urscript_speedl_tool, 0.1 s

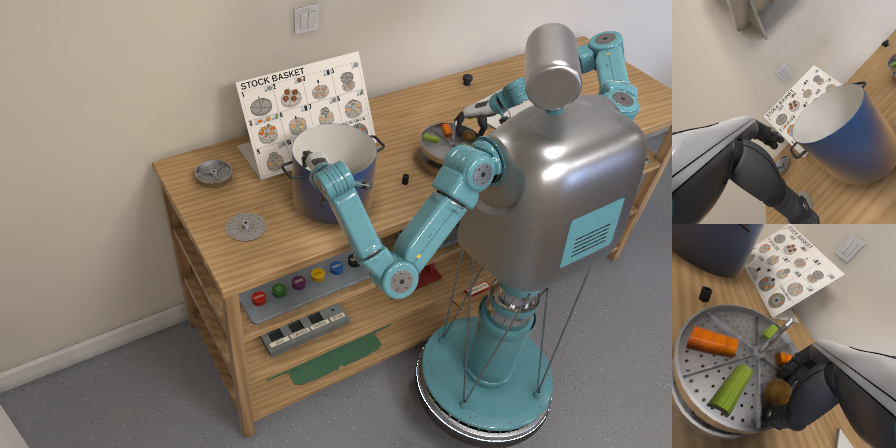R 467 1212 1643, -3 100 2, -87 -4 49, 40, tips 16 18 125, 21 74 125, 4 74 125. L -15 1036 1189, -11 94 32, 32 34 -88, 96, tips 15 12 123, 21 -106 124, 4 -106 125. Base. Camera 2128, 2 70 71, 100 -3 0

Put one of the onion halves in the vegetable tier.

speedl(in_tool([0.000, 0.000, 0.000, 0.00, 0.00, 0.00]), a=5) # right
rq_move(155) # right
set_thumb([0.000, -0.020, 0.000]) # right
set_index([0.000, 0.000, 0.000]) # right
set_middle([0.000, 0.000, 0.000]) # right
speedl(in_tool([0.000, 0.000, 0.000, 0.00, 0.00, 0.00]), a=5) # left
rq_move(0) # left
set_thumb([0.000, 0.000, 0.000]) # left
set_index([0.000, 0.000, 0.000]) # left
set_middle([0.000, 0.000, 0.000]) # left
set_base([0.000, 0.000, 0.00])
